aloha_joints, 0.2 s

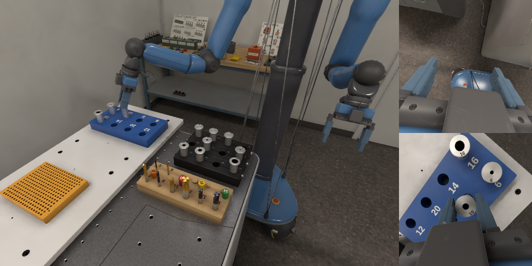R joints 40 19 94 0 -90 0, 495 -569 1021, 29 -25 -92, -65 -76 0, 35. L joints 6 -20 135 2 -93 -6, 377 239 1013, 37 0 -93, 1 -100 0, 94. Torso joints 808. Base. Camera 1068 40 1449, -73 -33 -60, -42 91 1
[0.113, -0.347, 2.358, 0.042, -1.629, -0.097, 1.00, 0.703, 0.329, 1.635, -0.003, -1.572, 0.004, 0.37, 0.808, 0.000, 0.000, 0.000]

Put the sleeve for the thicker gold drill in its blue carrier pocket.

[0.114, -0.348, 2.358, 0.042, -1.628, -0.098, 1.00, 0.702, 0.315, 1.604, -0.002, -1.528, 0.005, 0.00, 0.808, 0.000, 0.000, 0.000]
